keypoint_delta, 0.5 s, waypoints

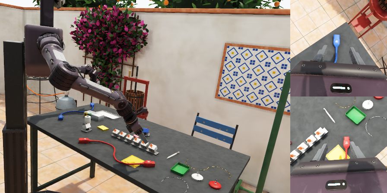R 46 503 1134, 55 80 23, 30 6 -95, 66. L -436 501 2061, -8 87 49, 97 -5 24, 66. Base. Camera 660, 3 23 97, 99 -11 0

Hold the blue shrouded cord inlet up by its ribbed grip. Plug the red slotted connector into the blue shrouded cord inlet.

R522501494508514472487503466 L504512519477496514480487503 B500500500
